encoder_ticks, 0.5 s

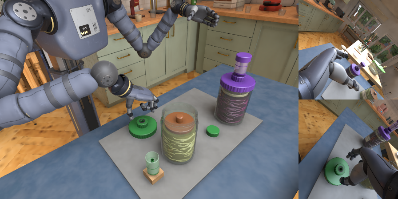R joints 36 53 -45 118 69 -64 -10, 455 -158 91, 0 0 -100, 51 86 0, 68, tips 15 5 125, 24 88 126, 6 88 125, -10 40 66, -21 39 59. L joints 19 21 23 120 64 -74 59, 544 261 330, 37 -91 -19, -93 -38 2, 96, tips 15 12 123, 21 -106 124, 4 -106 125, -13 -107 122, -28 -104 102. Torso joints 699. Base. Camera 737 -572 498, -42 70 -58, 88 47 -6
2454,2648,1534,3391,2828,1316,1929,68,15,5,125,24,88,126,6,88,125,-10,40,66,-21,39,59,2259,2282,2310,3416,2775,1207,2719,96,15,12,123,21,-106,124,4,-106,125,-13,-107,122,-28,-104,102,699,0,0,2048

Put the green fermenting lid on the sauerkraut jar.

2437,2644,1525,3375,2822,1337,1903,66,15,7,125,24,87,126,6,86,125,-10,40,66,-21,39,59,2259,2282,2309,3416,2775,1207,2719,96,15,12,123,21,-106,124,4,-106,125,-13,-107,122,-28,-104,102,699,0,0,2048
